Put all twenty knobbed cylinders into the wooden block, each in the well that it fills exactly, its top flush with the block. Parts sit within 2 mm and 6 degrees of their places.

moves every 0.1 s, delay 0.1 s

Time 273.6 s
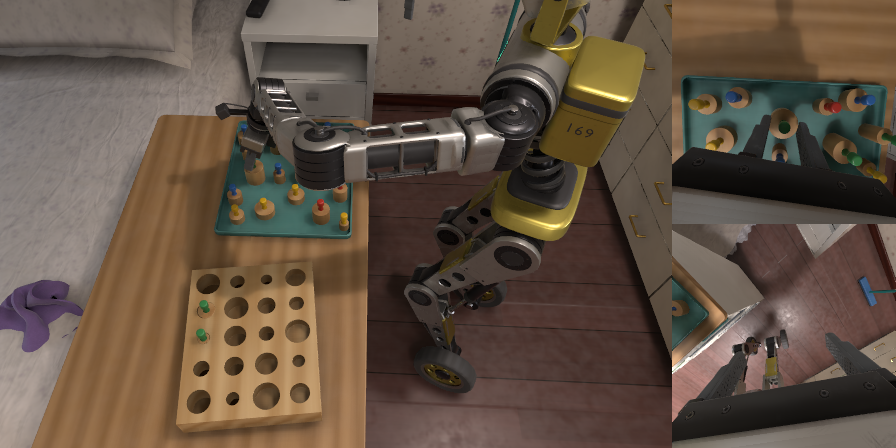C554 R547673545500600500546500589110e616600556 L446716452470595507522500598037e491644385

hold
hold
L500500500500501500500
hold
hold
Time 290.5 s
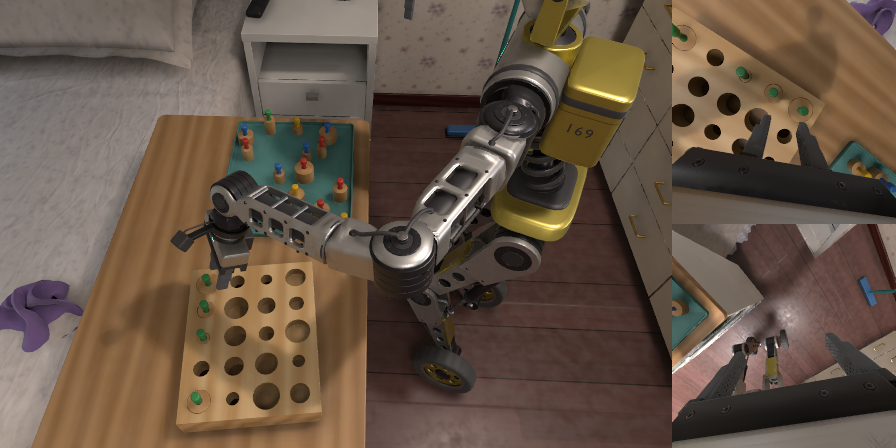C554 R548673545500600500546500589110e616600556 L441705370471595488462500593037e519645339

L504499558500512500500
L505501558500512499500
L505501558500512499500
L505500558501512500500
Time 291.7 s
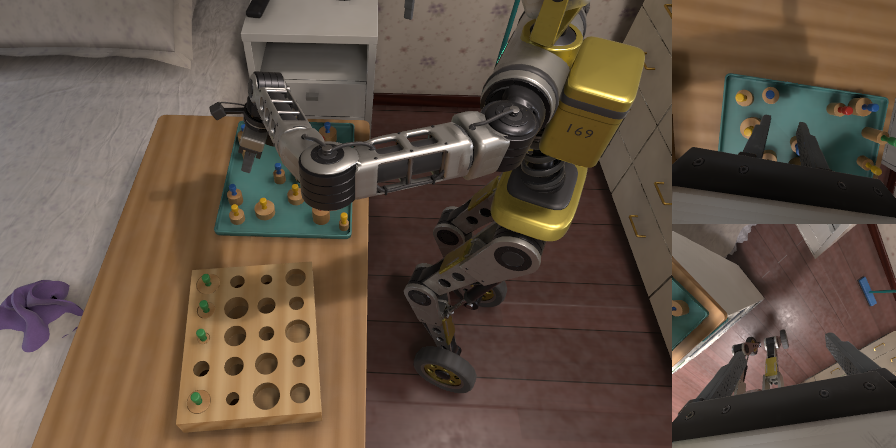C554 R547673545500600500546500589110e616600556 L447705444470595504514500599037e494642374

L506500558500512500500
L506500557501512500500
L505500557501512501500
L505501557500512501500
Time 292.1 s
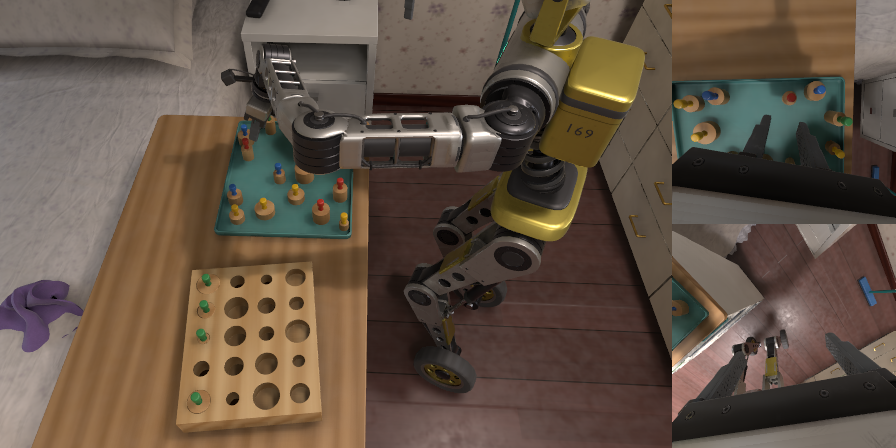C554 R548673545500600500546500589110e616600556 L450705468471595510531500595037e490643393

L505502556500512500500
L505505549500510500500
L504508538501508500500
L502509521
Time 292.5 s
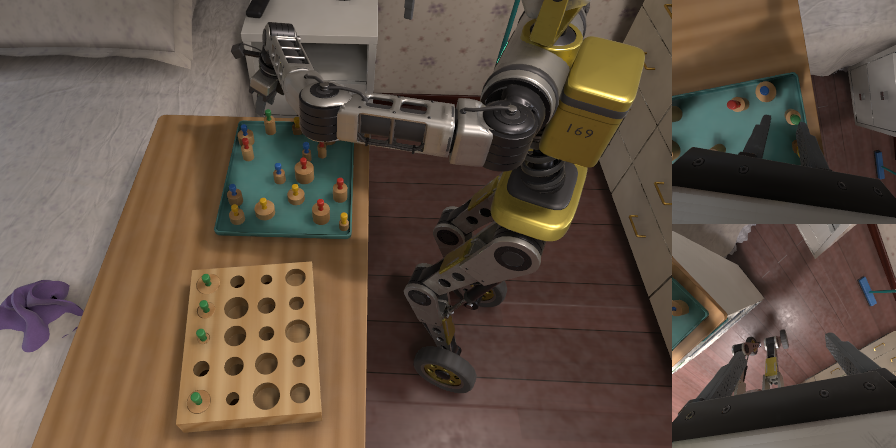C554 R548673545500600500546500589110e616600556 L452707491473595514546500589037e491645414

L500507507
L499504500500500501500
hold
hold
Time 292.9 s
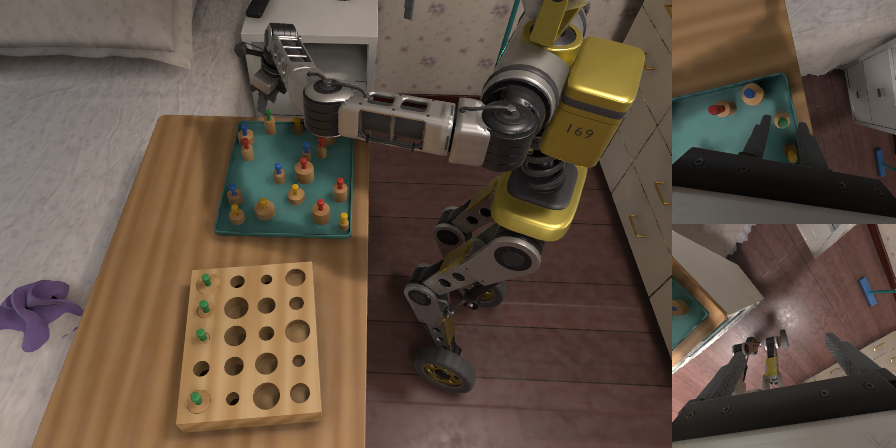C554 R547673545500600500546500589110e616600556 L452709494473595515548500588037e493647419

L500500500
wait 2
L500511500
L499521500
L499521500
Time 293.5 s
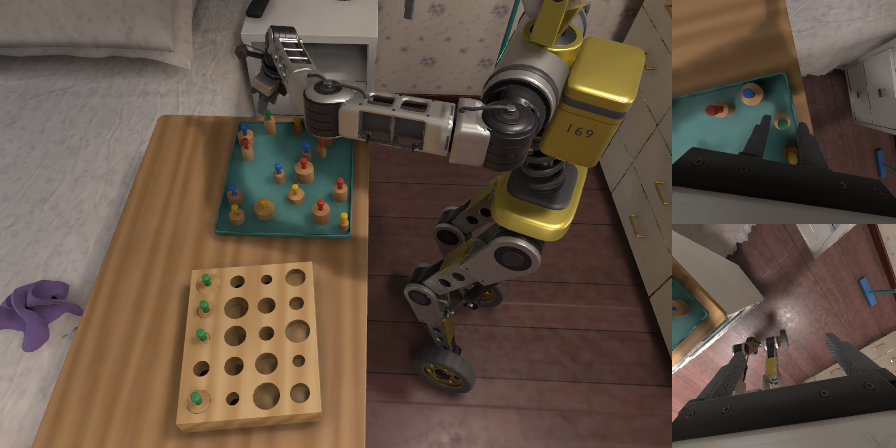C554 R548673545500600500546500589110e616600556 L452712494473595515548500588037e493648419

L500513500
L500506500
hold
hold
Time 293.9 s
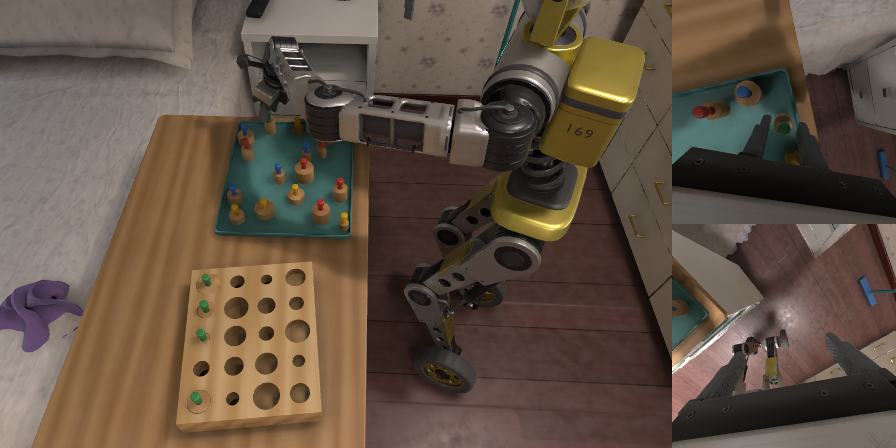C554 R548673545500600500546500589110e616600556 L452717494473595515548500588037e493651420

hold
L500500500500500500464
hold
hold
hold
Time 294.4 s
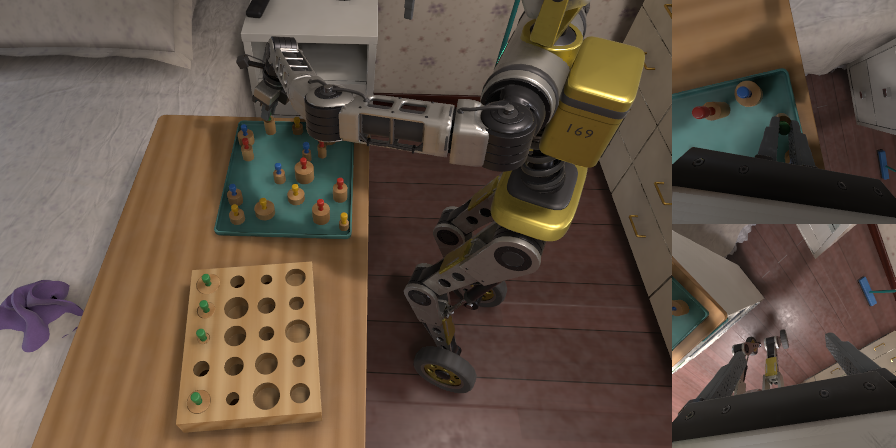C554 R548673545500600500546500589110e616600556 L452717494473595515548500588015e493651420

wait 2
L501485500
L500468500
L499453499
L500449494500499500500
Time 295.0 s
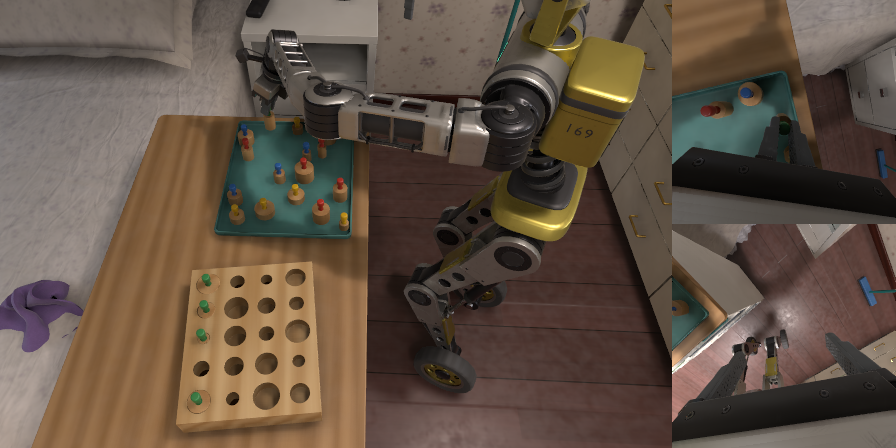C554 R547673545500600500546500589110e616600556 L452711494472595515548500588014e493648419

L498459475500495500500
L495475456500491499500
L493490444500488499500
L494497442500488499500
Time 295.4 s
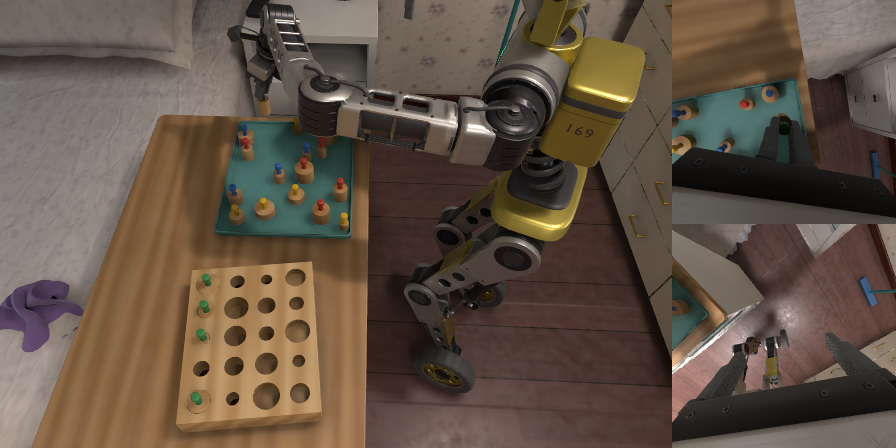C554 R548673545500600500546500589110e616600556 L451694485471595514542500591014e491639409

L494500441499488500500e501494451
L494500441499488500500
L494500441500487500500
L494501442500487499500
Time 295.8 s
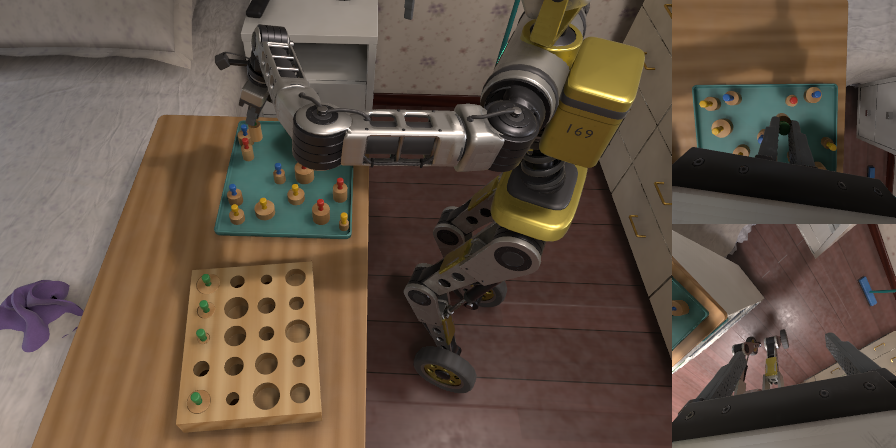C554 R548673545500600500546500589110e617600556 L448693460470595508525500597014e491637388

L494501442499488499500
L494500442499488500500
L494500441500488500500
L494500441500488500500
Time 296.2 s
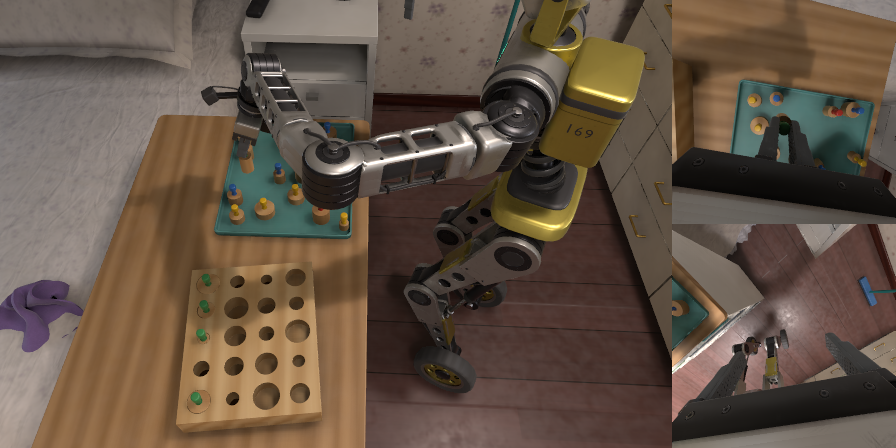C554 R547673545500600500546500589110e617600556 L446693435469595502507500600014e496638369

L494500442500488500500
L494500442500488500500
L494500442499488500500
L494500442499487500500
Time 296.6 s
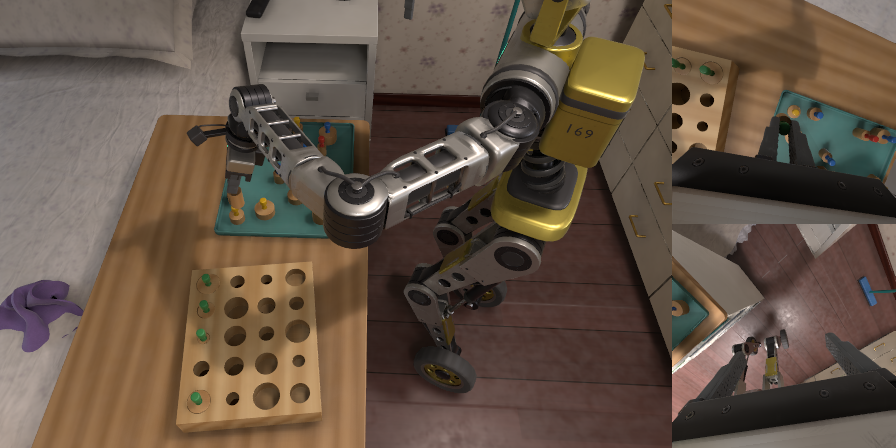C554 R548673545500600500546500589110e617600556 L443693410469595497490499599014e504640354

L495500442500487500500
L495500442500488500500
L494500441500488500500
L494500442500488500500
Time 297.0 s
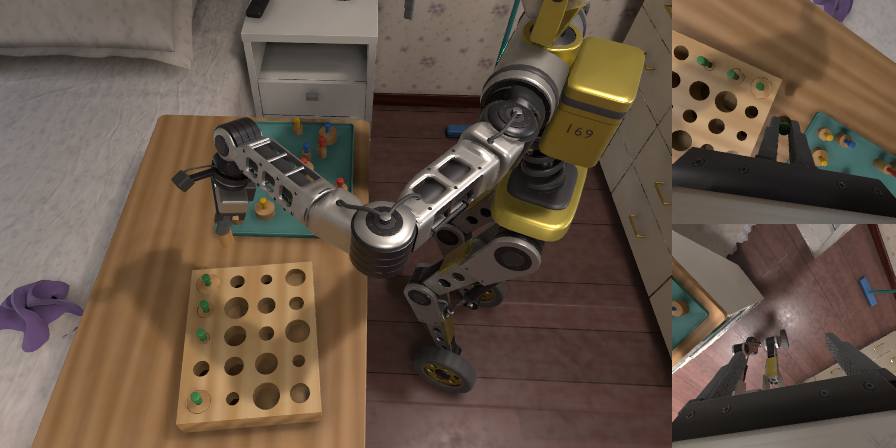C554 R548673545500600500546500589110e617600556 L441693385470595492471499596014e513642344

L495500442499488500500
L495500442499488500500
L495500442500488500500
L495500442500488500500
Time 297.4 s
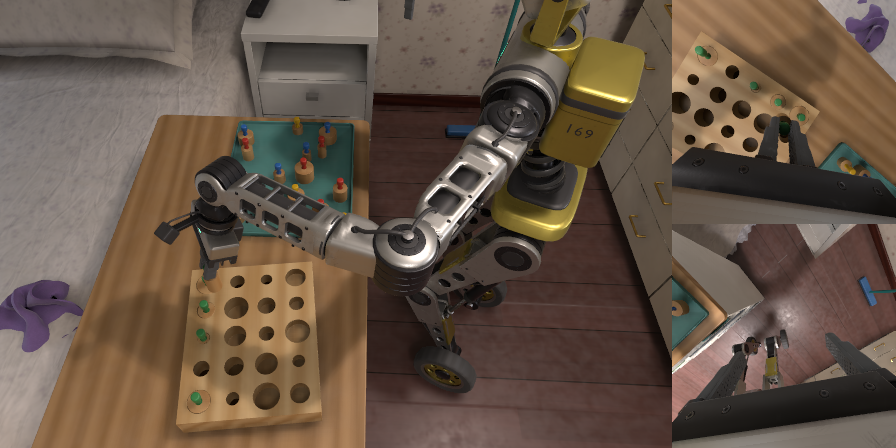C554 R548673545500600500546500589110e617600556 L438693360472595486455500589014e519643338

L495502442500488500500
L495506445499488500500
L496515456499490500500
L497522471499494500500
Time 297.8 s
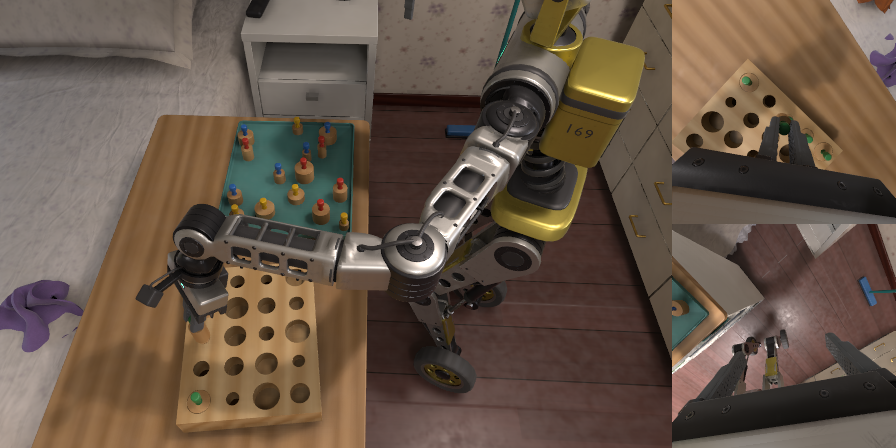C554 R548673545500600500546500589110e617600556 L436694336476595482440500580014e521644337

L499519486
L499510496500499501500
L500504500
hold
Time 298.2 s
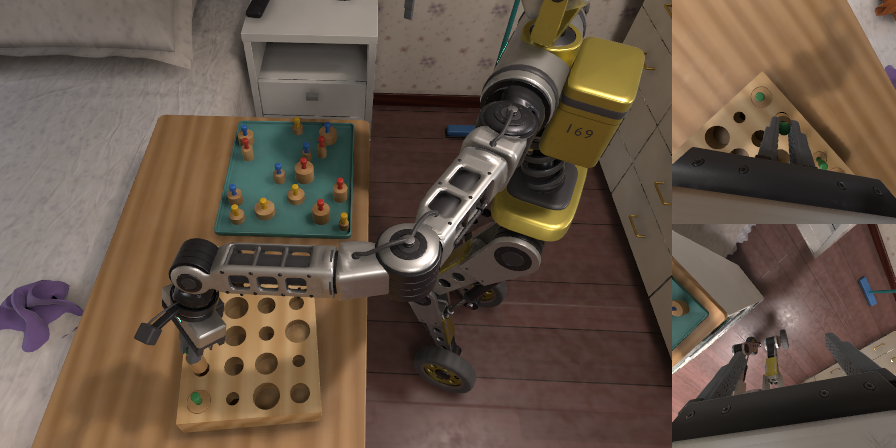C554 R547673545500600500546500589110e617600556 L435701328476595480435500576014e520645338

hold
hold
L500505501
L499509501
L499511501
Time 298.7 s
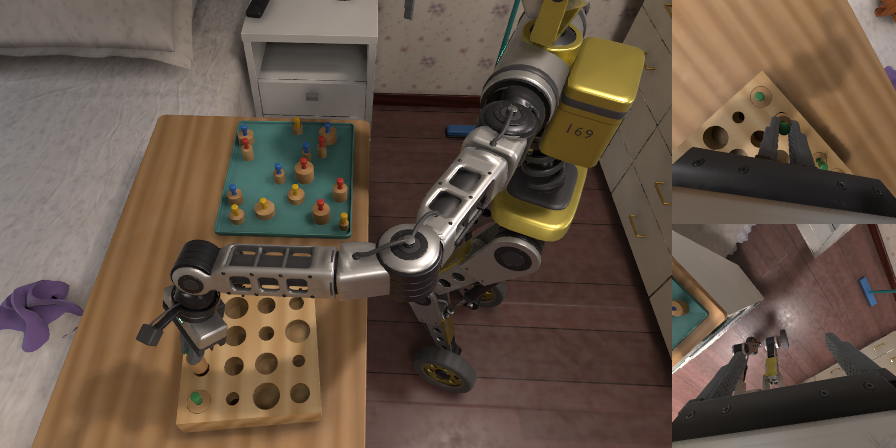C554 R548673545500600500546500589110e616600556 L435703328476595480435500576014e520645337

L500511500
L500515500
L500520500
L500520500
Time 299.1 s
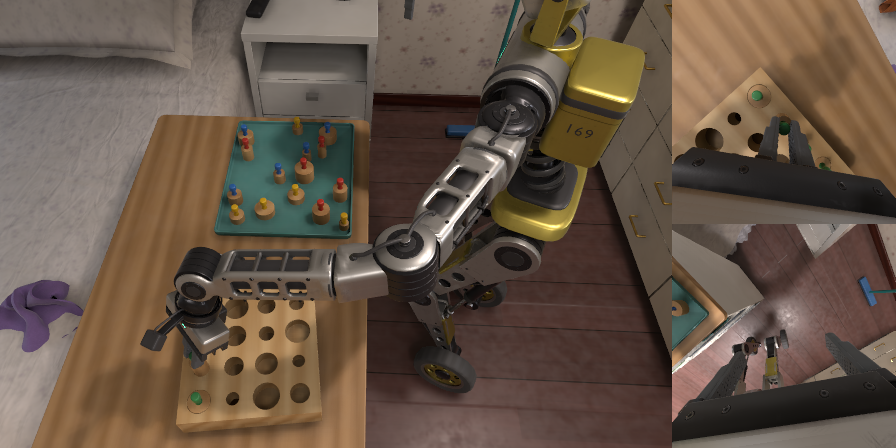C554 R548673545500600500546500589110e616600556 L435708328476595480435500576014e520646338

L500518500
L500513500
L500508500
hold
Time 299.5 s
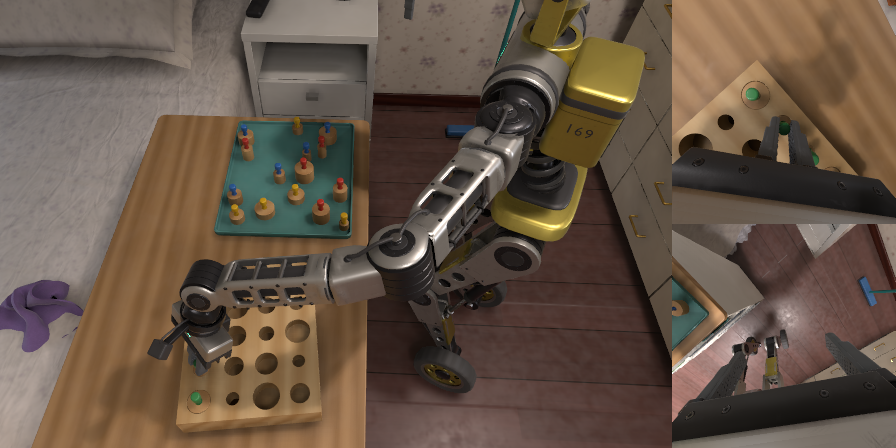C554 R547673545500600500546500589110e617600556 L435716328476595480435500576014e518647339

hold
hold
L500502500500500499522
hold
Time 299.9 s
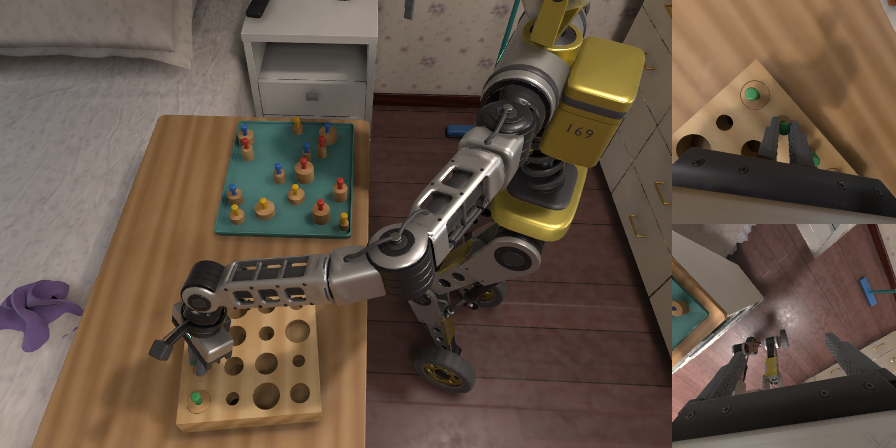C554 R548673545500600500546500589110e616600556 L435716328476595480435500576019e518647339

hold
hold
L501492501
L501479502500501500500
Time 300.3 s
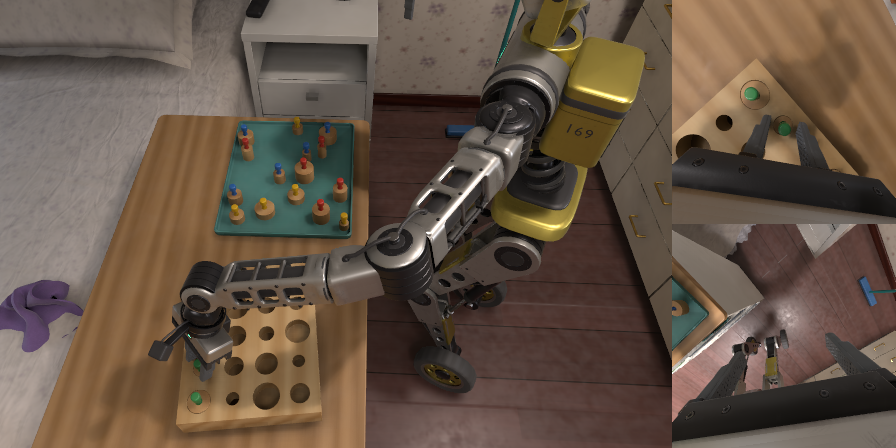C554 R548673545500600500546500589110e616600556 L435716328477595480435500576036e518647339

L507473513500504501500
L517478530500508500500
L524486542500511500500
L526492547500513500500
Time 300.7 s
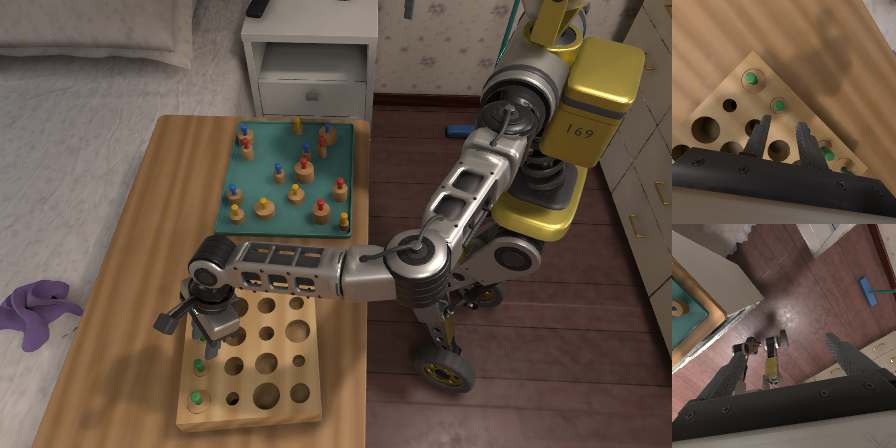C554 R548673545500600500546500589110e616600556 L440707337475595482442500581036e523645335

L527496548500513500500
L528499549500513499500
L527501549500513499500
L527501549500513499500
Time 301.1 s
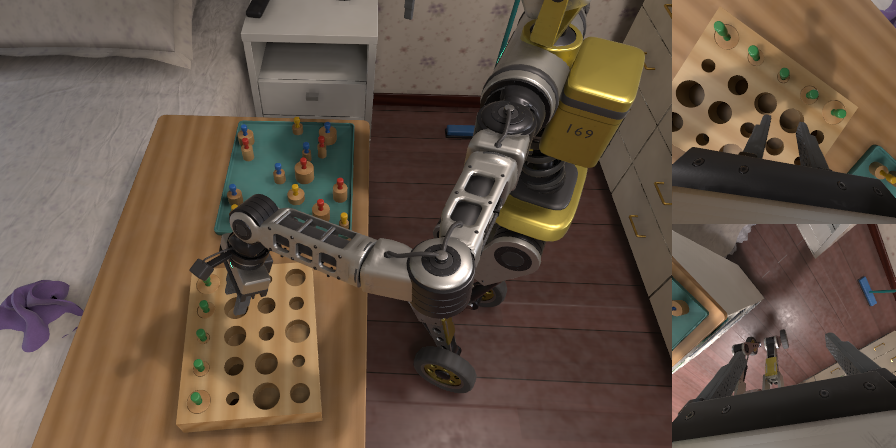C554 R548673545500600500546500589110e616600556 L452705357471595487458500591036e530645331

L528501549501513499500
L528501549501514500500
L528501549500514500500
L528501549500513499500
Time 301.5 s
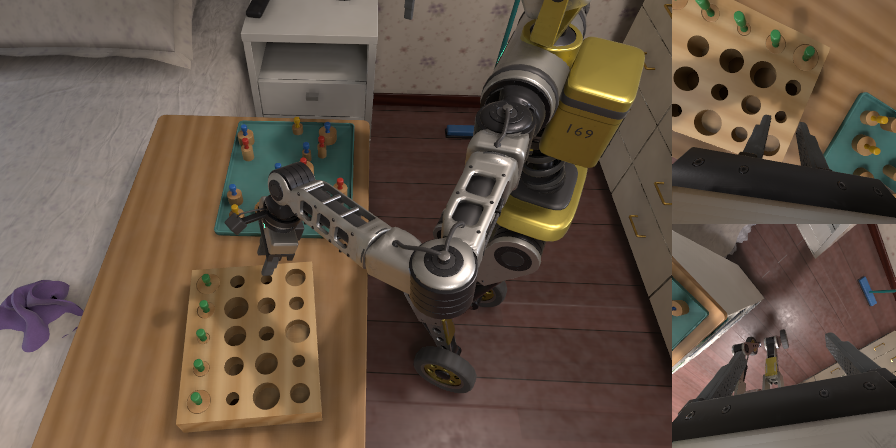C554 R548673545500600500546500589110e616600556 L463705378469595492477500597036e531644331

L527500549501513499500
L527500549501513500500
L528501549500513500500
Re500500500 L528501549500513499500e474501518
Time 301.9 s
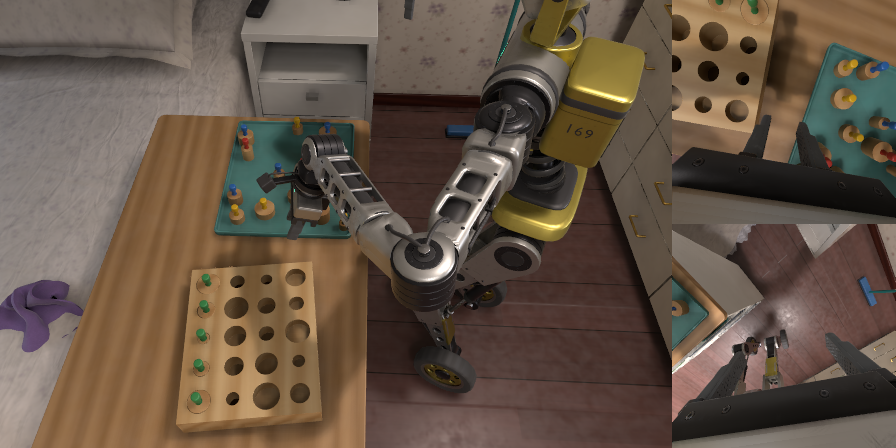C554 R548673545500600500546500589110e616600556 L475705398469595498496500600036e525645334

L527500548500513499500e470499522
L527499548500513500500
L528502549501514500500
L528503549501514500500
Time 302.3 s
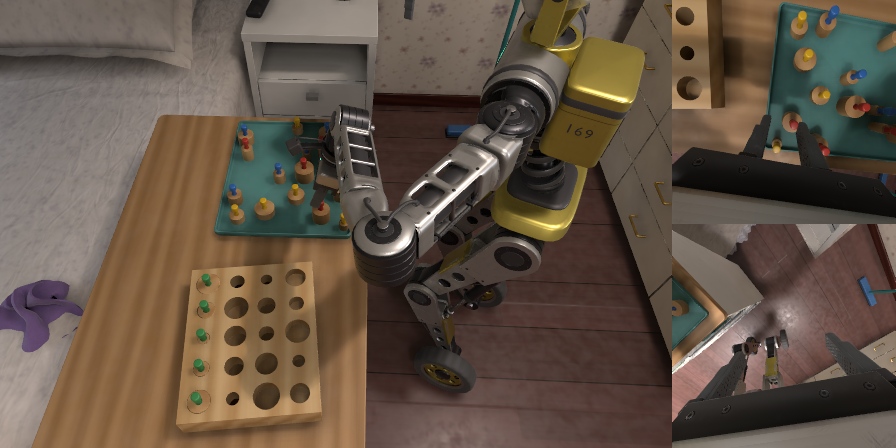C554 R548673545500600500546500589110e616600556 L487705419469595504515501599036e513646344

L525507544500512499500
L521512535500509499500
L514513523501506500500
L506510510501503500500
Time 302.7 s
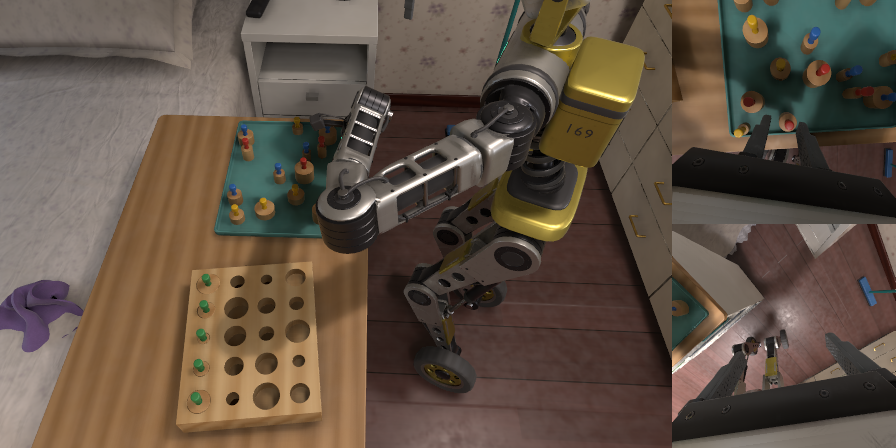C554 R547673545500600500546500589110e616600556 L497709436471595509531500595036e501648359

L501506503
L499503500
hold
hold
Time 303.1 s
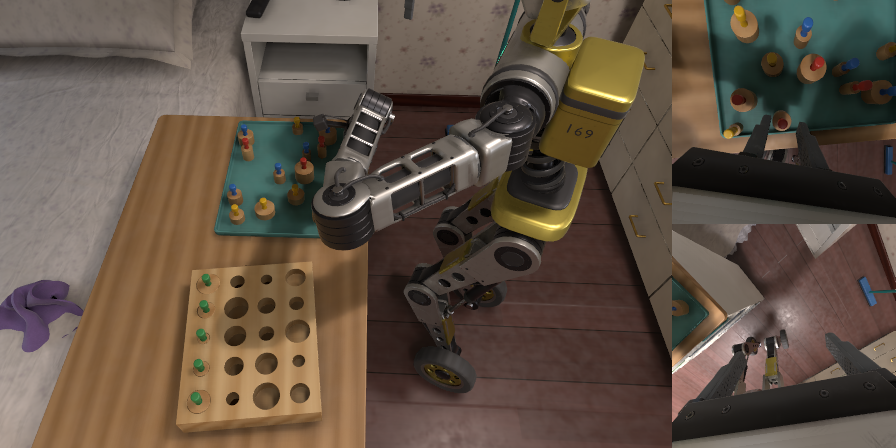C554 R547673545500600500546500589110e616600556 L498711437471595510532500595036e499650362

hold
L501511500e499501503
L501522501
L500521501
L500513500
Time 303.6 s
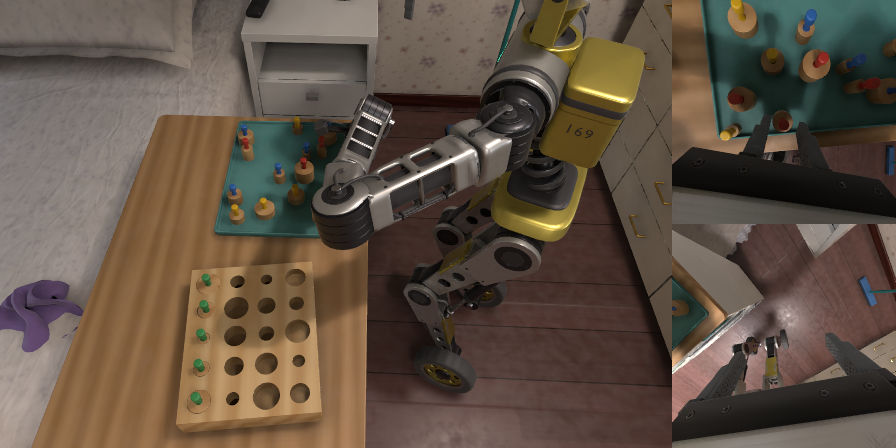C554 R548673545500600500546500589110e617600556 L498716437471595510532500595036e499651362

L500506500
hold
hold
hold
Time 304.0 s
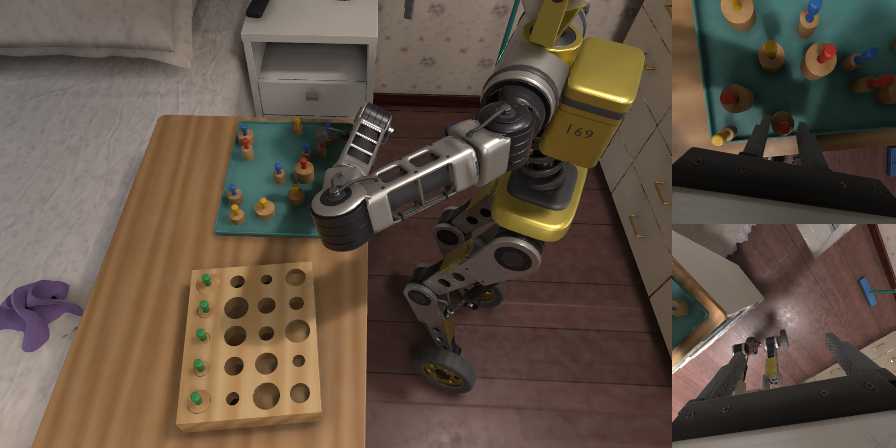C554 R547673545500600500546500589110e617600556 L498719437471595510532500595036e499653363

L500500500500500500464
hold
hold
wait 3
L500485500
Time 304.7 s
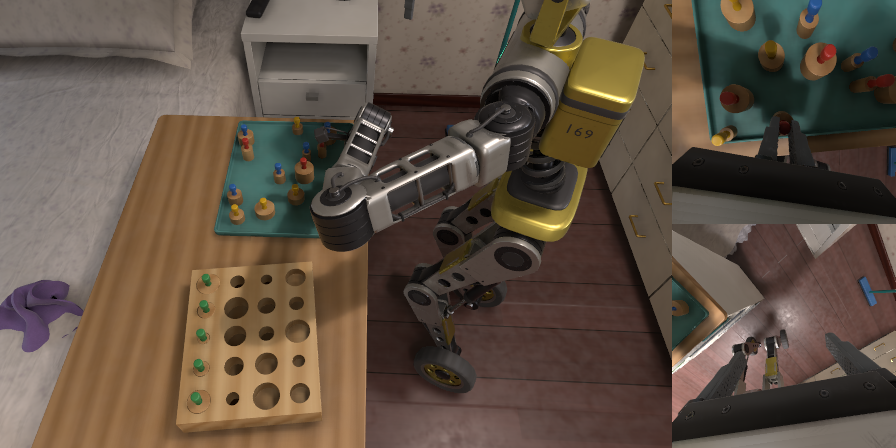C554 R548673545500600500546500589110e617600556 L498719437471595510532500595015e499653363

L499469499
L497458494500498500500
L494456487500496500500
L485467472499492500500
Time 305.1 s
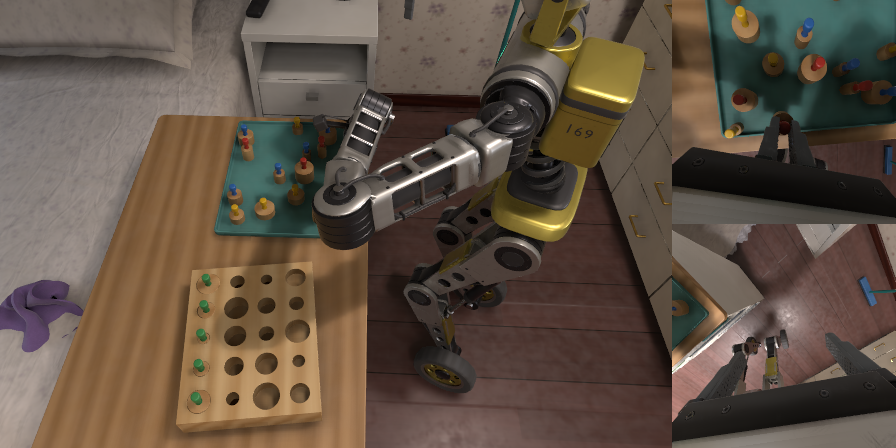C554 R548673545500600500546500589110e617600556 L498708436471595510531500595014e500648361

L478483458499488500500
L474494450500485500500
L474498449500485500500
L475500449500485500500
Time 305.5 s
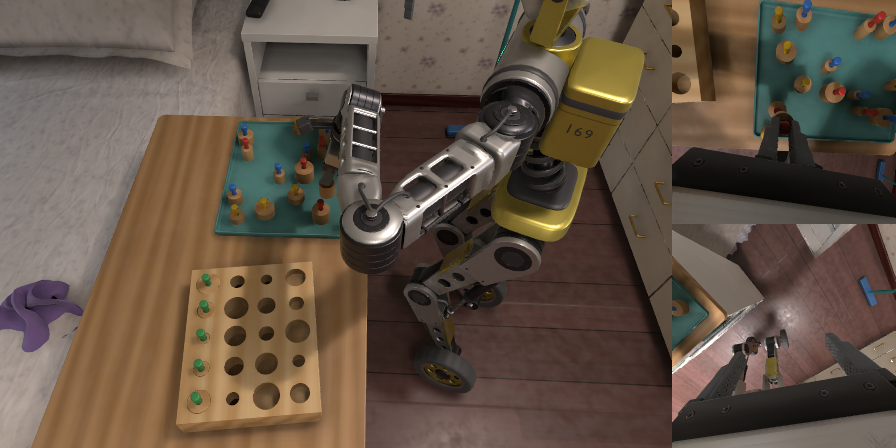C554 R547673545500600500546500589110e617600556 L489699421470595505516500599015e510645346

L475501449499485500500
L475500448499485500500
L476500448500485501500
L477500448500485501500
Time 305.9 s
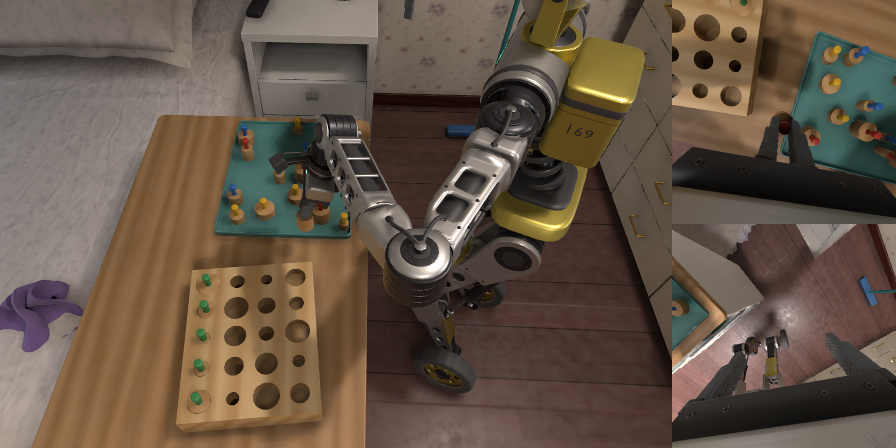C554 R548673545500600500546500589110e617600556 L479699399470595498494500600015e525645334

L477500448499485500500
L477499448499485500500
Re500499500 L478500448500485500500e514503494
L479500448500485500500
